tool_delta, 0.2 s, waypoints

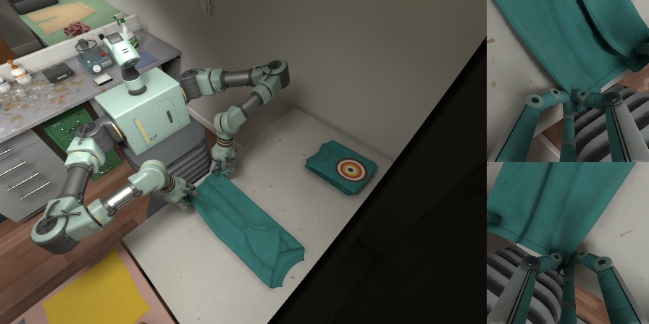R -258 838 489, 22 95 20, -73 30 -62, 2, tips 0 -9 145, 7 5 144, -6 6 144. L -141 837 607, -21 95 -22, -65 -30 -70, 0, tips 0 14 143, 5 -2 142, -5 -2 141. Base. Camera 901, -4 78 62, 100 6 0

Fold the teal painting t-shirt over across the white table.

R506495485503501511529t500528481i470482472m529481472 L507505485497500488523t500479486i474514476m527514476 B500500500
